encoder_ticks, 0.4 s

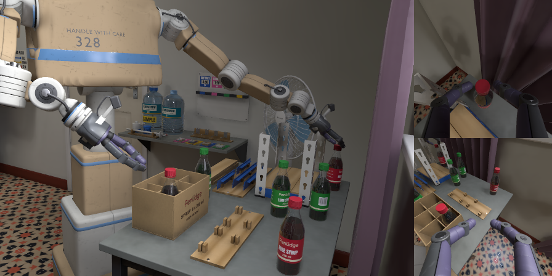R joints 44 9 -12 54 -70 -27 105, 543 -79 242, 33 71 -62, 91 -42 -1, 26, tips 0 -22 146, 0 21 146. L joints 35 39 -12 37 8 -46 149, 465 758 188, 27 72 -64, 94 -35 0, 37, tips 0 27 146, 0 -27 146. Torso joints 662. Base. Camera 1225 -375 471, -80 56 -22, 56 83 5
2551,2156,1907,2667,1252,1742,3248,26,0,-22,146,0,21,146,2447,2488,1907,2465,2144,1521,3740,37,0,27,146,0,-27,146,662,0,0,2048

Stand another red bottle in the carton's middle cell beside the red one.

2550,2156,1907,2668,1251,1742,3249,26,0,-22,146,0,21,146,2500,2464,1876,2350,2156,1586,3743,24,0,19,146,0,-21,146,662,0,0,2048
